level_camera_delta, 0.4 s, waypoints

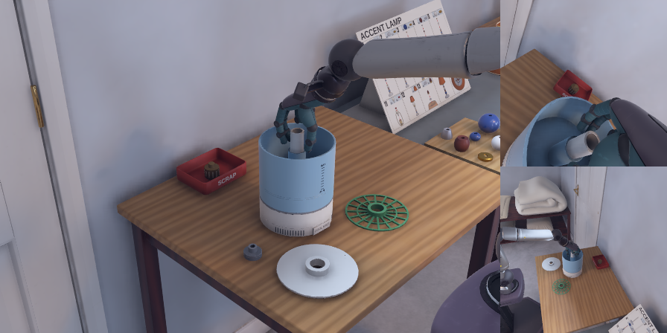R 81 676 1220, 0 100 0, -69 0 72, 43, tips 15 18 124, 24 76 125, 6 75 125, -10 40 62, -22 39 55. Base. Camera 867, -1 52 86, 100 2 0

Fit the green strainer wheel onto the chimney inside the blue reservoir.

R501455501499500500501t500500500i500500500m501500500r500500502l500501502 B500501500
